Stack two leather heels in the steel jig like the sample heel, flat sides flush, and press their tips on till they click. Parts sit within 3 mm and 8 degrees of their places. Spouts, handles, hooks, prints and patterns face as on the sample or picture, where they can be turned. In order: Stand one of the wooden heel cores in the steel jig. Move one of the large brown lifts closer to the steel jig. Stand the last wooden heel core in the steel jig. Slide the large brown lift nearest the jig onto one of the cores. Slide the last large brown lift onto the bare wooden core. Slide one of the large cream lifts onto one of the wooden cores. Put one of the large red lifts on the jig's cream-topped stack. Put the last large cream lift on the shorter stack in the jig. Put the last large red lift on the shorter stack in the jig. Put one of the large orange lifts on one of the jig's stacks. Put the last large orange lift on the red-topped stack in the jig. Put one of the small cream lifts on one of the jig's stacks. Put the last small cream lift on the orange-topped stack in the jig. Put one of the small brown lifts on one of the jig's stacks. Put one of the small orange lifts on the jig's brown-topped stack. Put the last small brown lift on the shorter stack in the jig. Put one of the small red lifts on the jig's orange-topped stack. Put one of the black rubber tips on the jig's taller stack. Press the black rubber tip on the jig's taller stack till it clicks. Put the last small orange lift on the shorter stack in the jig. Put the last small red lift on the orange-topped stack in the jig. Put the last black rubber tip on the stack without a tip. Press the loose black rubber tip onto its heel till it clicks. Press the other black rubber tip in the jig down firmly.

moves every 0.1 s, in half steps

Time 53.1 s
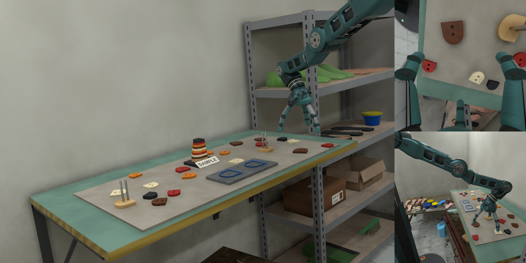C511 R598576621500600500454500589148t500416653i573542653m427542653e611493580

hold
hold
R500500503503498500500
R498502507504498502500
R495506511507496502500
R492506516510494503500
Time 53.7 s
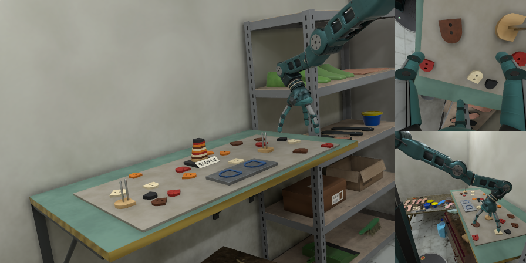C511 R597577623499600503453497588148t500416653i573542653m427542653e611495579

R490506520514492502500
R489506523515490504500
R488504521518490504500
R487502522521488505500
R488500521524488505500
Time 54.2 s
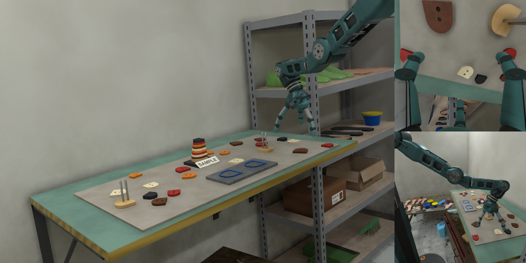C511 R594578629495598517445483582148t500416653i573542653m427542653e612504574

R490494520524486505500
R490490517525486504500
R491486514528486504500
R491482509528486504500
R492476503527486503500
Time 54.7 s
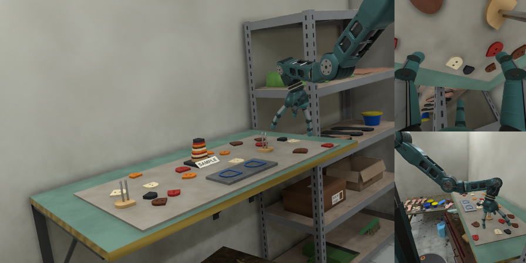C511 R592575634488592537438464570148t500416653i573542653m427542653e614517563

R496470498527486503500
R500466493527486503500
R502464489527488503500
R504462485526490501500
R506462481523490501500
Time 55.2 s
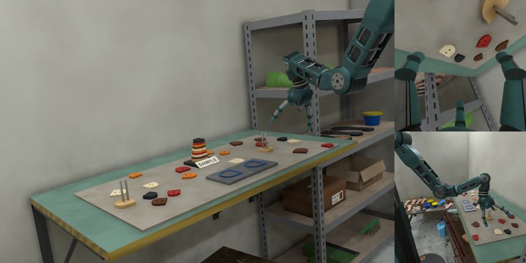C511 R591565632480579557431447549148t500416653i573542653m427542653e618528550

R507462480521490502500
R507462480521492502500
R507464480518494501500
R509470481514494499500
R507474482512496499500
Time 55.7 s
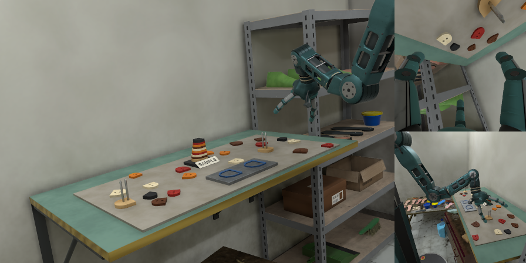C511 R593555627474568569428439534148t500416653i573542653m427542653e622534540

R507480485510496500500
R505486489
R504492495503498500500
R500496500503500500500
hold
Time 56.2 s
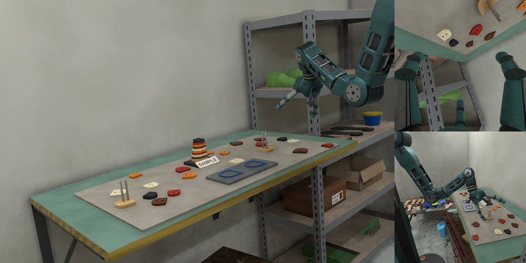C511 R594552625473564572428437529148t500416653i573542653m427542653e623535537

hold
hold
R491502484504496502500t500505500i495497500m505497500
R478504464510490503500t500511500i491495500m509495500
R459506433508480504500t500511500i490494500m510494500
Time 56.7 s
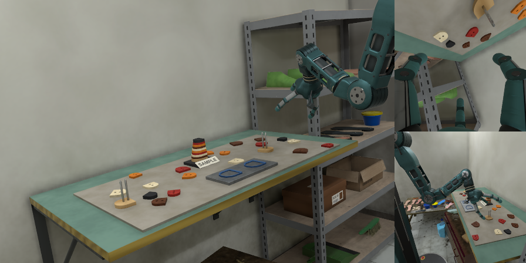C511 R591552620468561573427435523136t500424653i566538653m434538653e624537533

R443504408504472502500t500509500i491495500m509495500
R432506394500468500500t500506500i491495500m509495500
R429508389500466500500t500505500i491495500m509495500
R427510390500464500500t500506500i491495500m509495500
R428508392500464500500t500507500i491495500m509495500
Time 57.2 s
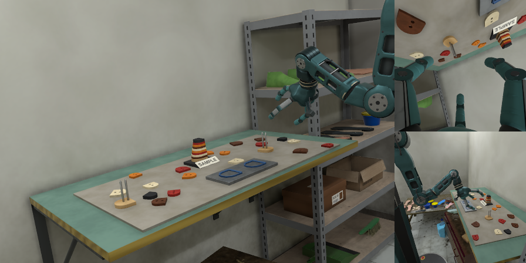C511 R572554591448560561424435499108t500434653i553530653m447530653e629541517

R427508390498466501500t500508500i490495500m510494500
R427508390498466501500t500508500i490494500m510494500
R428508392498466501500t500508500i490494500m510494500
R430508395498466501500t500508500i496498500m504498500
R438506409499470498500t500508500i496498500m504498500
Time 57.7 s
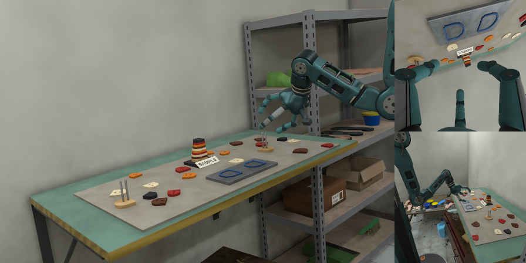C511 R553556562432560542428435477082t500447653i541524653m459524653e632542511

R447504425496474495500t500508500
R463502450495482494500t500502499i495497499m505497499
R479502471495490494500t500512498i482490496m517490496
R491500487t500503500i500500499m500500499
R498500497i504502501m496502501
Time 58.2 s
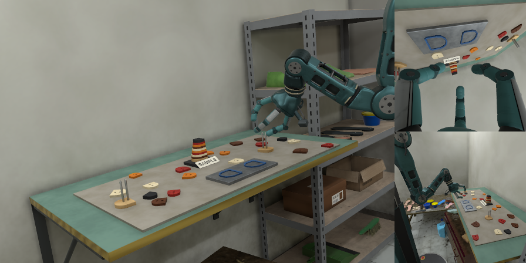C511 R546557552431564533428437471058t500458652i530517651m470517651e628541511

R500500500500498500500
Rt500499500
hold
hold
B500500502
B500500507
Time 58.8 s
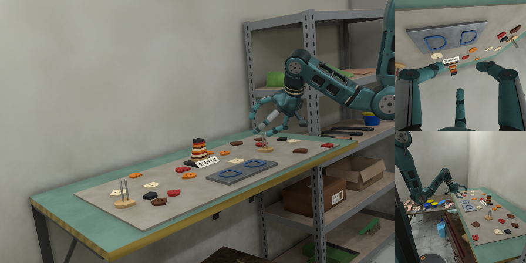C511 R545557551431564533428437470072t500455652i538522653m462522653e628541511

B500500515
B500500523
B500500530
B500500538
R499500498 B500500545
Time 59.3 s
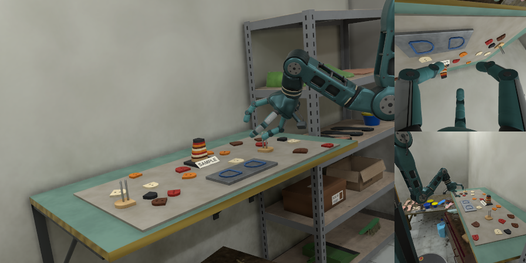C511 R539557540428564525432437463072t500455652i538522653m462522653e626541509

B500500551
B500500557
B500500563
B500500568
B500500572
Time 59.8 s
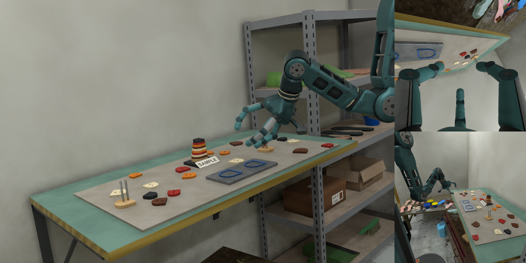C511 R531557514424564508442437448072t500455652i538522653m462522653e622541504

R499500498 B500500576
B500500580
B500500582
R502500500 B500500583
B500500585
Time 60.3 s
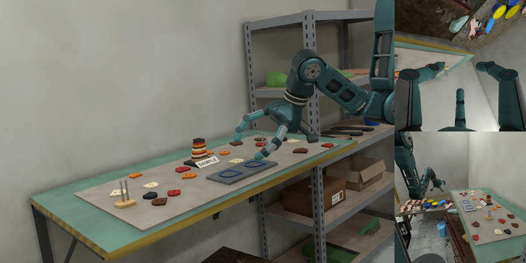C511 R529557478425564485460437433072t500455652i538522653m462522653e619541496

B500500586
B500500586
B500500584
B500500582
B500500579
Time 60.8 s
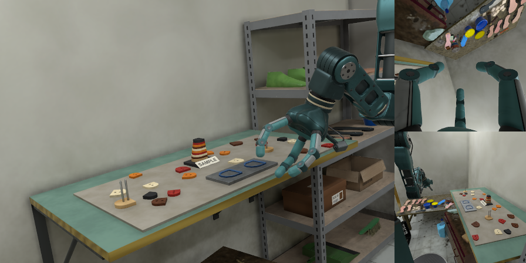C511 R538557442433564463482438424072t500455652i538522653m462522653e619541487

B500500577
B500500573
B500500568
B500500563
B500500557
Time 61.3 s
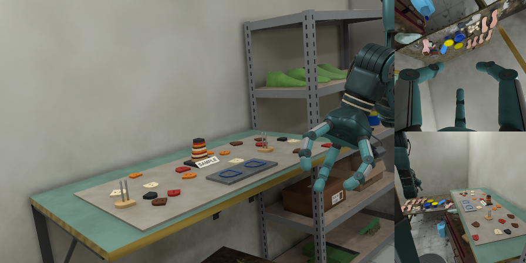C511 R552557418444564448500438422072t500455652i538522653m462522653e621541479

R499500502 B500500551
B500500544
B500500538
B500500530
R499500502 B500500523
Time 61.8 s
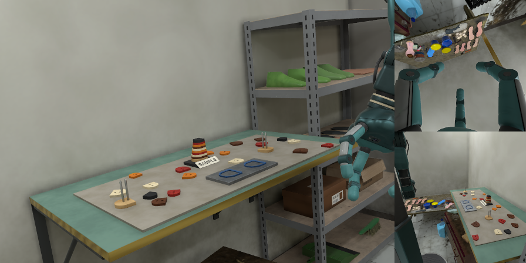C511 R565557404452564440513437423072t500455652i538522653m462522653e623541475

B500500515
R499500501 B500500508
B505500502
B517500500
B533500499
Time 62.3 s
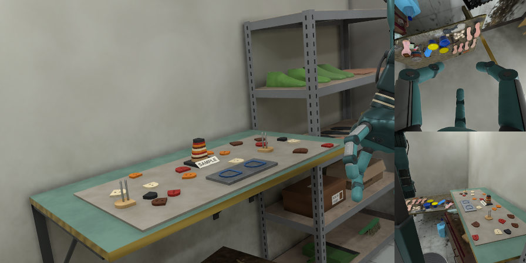C511 R564556401454564438515437424072t500455652i538522653m462522653e620541474

B546500500
B555500500
B559500500
B559500500
B552500500
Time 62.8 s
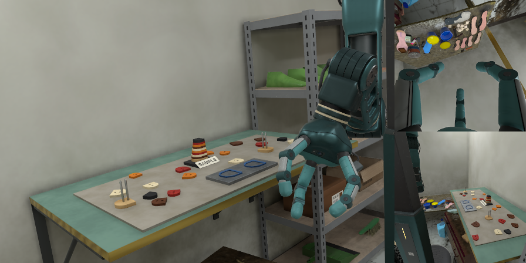C511 R536557393455565439515437423072t500455652i538522653m462522653e593541466

B541500500
B527500500
B512500500
B502500496
B499500489
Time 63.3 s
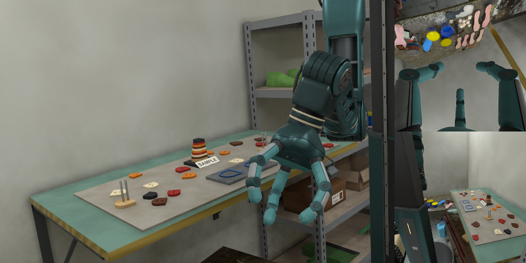C511 R524557391454564439514437423072t500455652i538522653m462522653e581541463

B499500479
R497500500 B500500470
R492502501 B500500462
B501500454
B501500447
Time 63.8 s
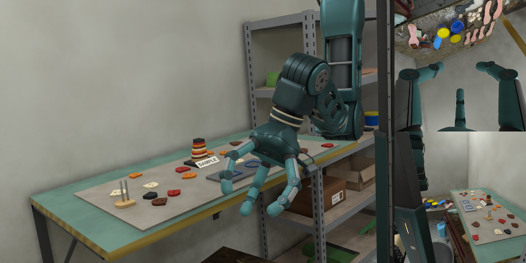C511 R513557402446564446504437422072t500455652i538522653m462522653e579541466

B500500440
B499500434
B500500429
R499500502 B500500425
R497500501500502500500 B500500421
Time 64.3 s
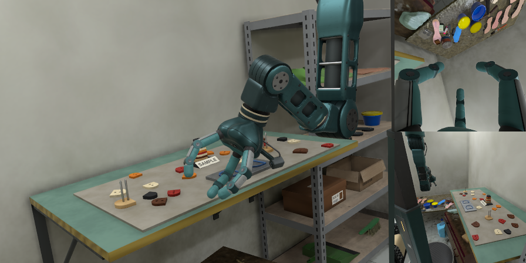C511 R497557429434564461484437424072t500455652i538522653m462522653e577541473

B500500419
B500500417
B500500415
B500500416
B500500417
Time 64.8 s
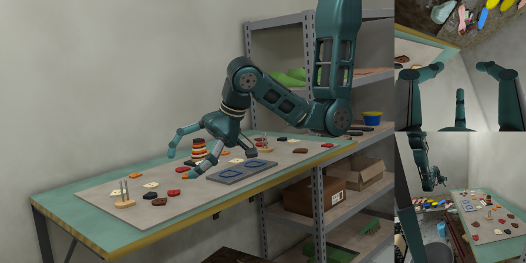C511 R487557464425564484461437432072t500455652i538522653m462522653e577541482

B500500419
B500500423
B500500428
B500500432
B500500437
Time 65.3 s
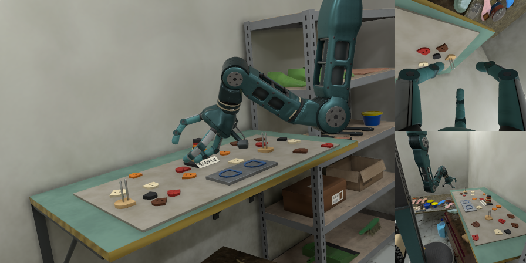C511 R488557497424564504444437446072t500455652i538522653m462522653e579541489

B500500443
B500500451
B500500459
R499500498 B500500467
B500500476
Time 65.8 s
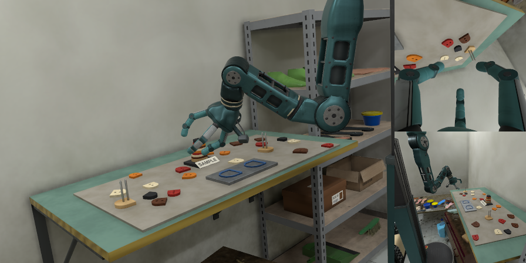C511 R492557515425564516436437455072t500455652i538522653m462522653e581541494

B500500485
R499500498500498500500 B500500493
hold
hold
R488502499502490499500t500498500i502501500m498501500
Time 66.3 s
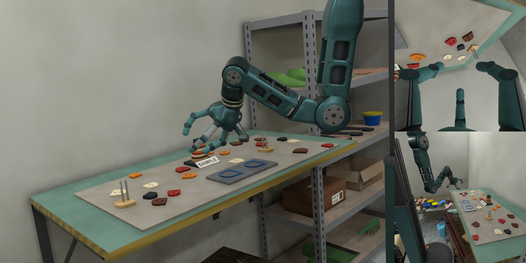C511 R493557517425564517436437456072t500455652i538522653m462522653e582541494

R475506498505476496500
R453508497507460486500
R434506494512446473500
R424504492519440463500
R422504491522438457500
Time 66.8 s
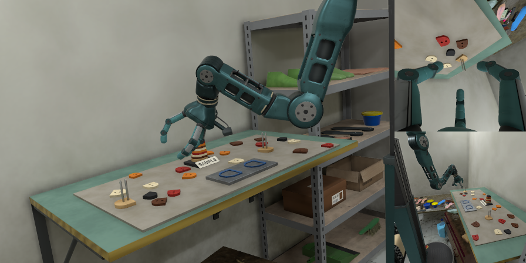C511 R478559515439579494451457424076t500453652i540523653m460523653e566537497

R424502488526440456500
R427502489528442455500
R429502488531442458500
R429502488536440462500
R428506486541438469500
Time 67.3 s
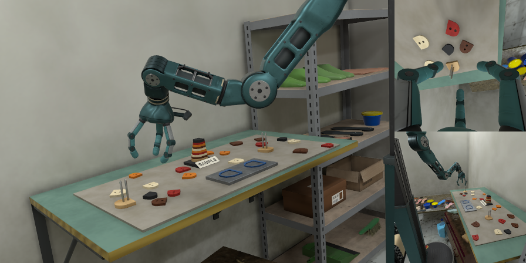C511 R459560512478597497491495400076t500453652i540523653m460523653e537521495

R427506484542436477500
R427508484544436485500
R430508485544438491500
R442510487540444497500
R453510488531454501500
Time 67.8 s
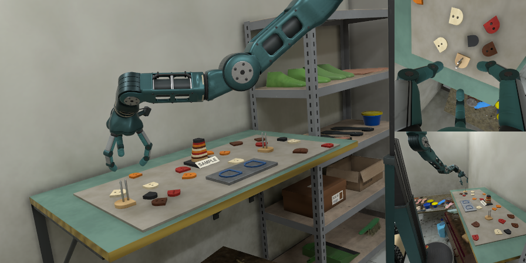C511 R443561509485596523541527413076t500453652i540523653m460523653e525508487

R468510492521468504500
R479508496513480505500
hold
R497504499501498502500
hold
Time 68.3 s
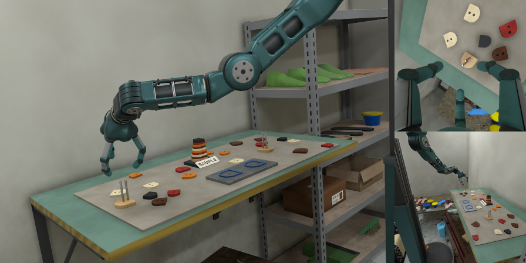C511 R437563508478593530554537425076t500453652i540523653m460523653e525508485

hold
hold
R500482504t500499500i501501500m499501500
R496462511
R486444524
R481440535
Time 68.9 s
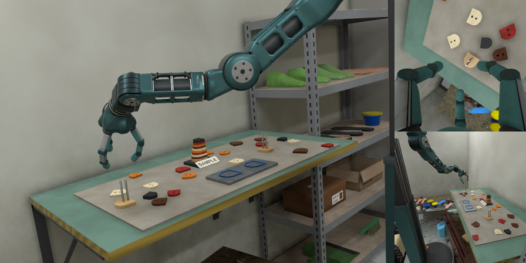C511 R436556511478593530554537425078t500453652i541524653m459524653e524507487

R482454532
R488476523
R492490512
hold
hold
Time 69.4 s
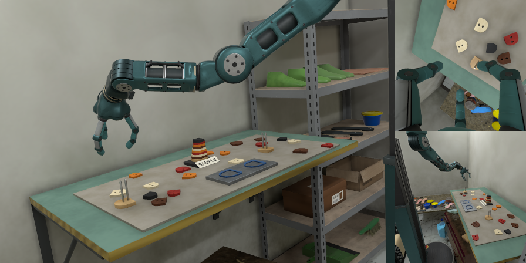C511 R433550516478593530554537425078t500452652i541524653m459524653e521503489

hold
R502504499
R500512500e502514499
R500526500e500528500
R500540500e500540500
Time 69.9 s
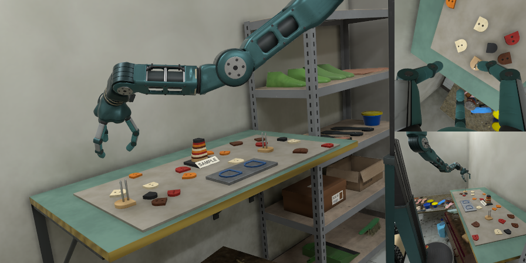C511 R433551516478593530554537425078t500452652i541524653m459524653e521506489

R500548500e500544500
R500554500e500544500
R500548500e500542500
R500542500e500542500
R500542500e500544500
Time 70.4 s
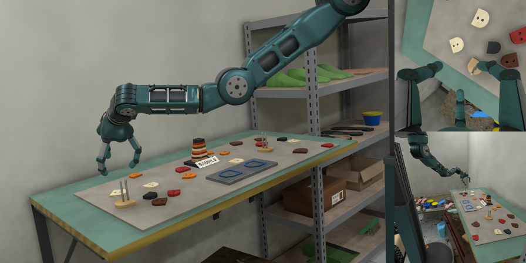C511 R433566516478593530554537425078t500452652i541524653m459524653e521518489

R500542500e500544500
R500544500e500544500
R500544500e500544500
R501546502e500544500
R501542502e500544500
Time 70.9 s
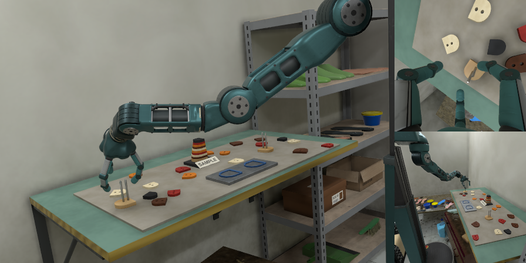C511 R433577516478593530554537425078t500452652i541524653m459524653e521529489

R500540500e500544500
R500532500e500544500
R500520500e500534500
Re500514500
hold
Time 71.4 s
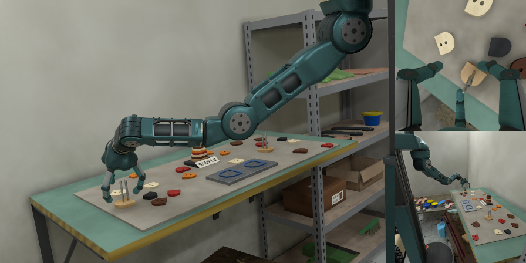C511 R433585516478593530554537425078t500452652i541524653m459524653e521538489

hold
hold
R502514499500502500500t500501500i499499500m501499500
R504526498500504500500t500503500i496498500m504498500
R504526498t500512498i485491497m515491497
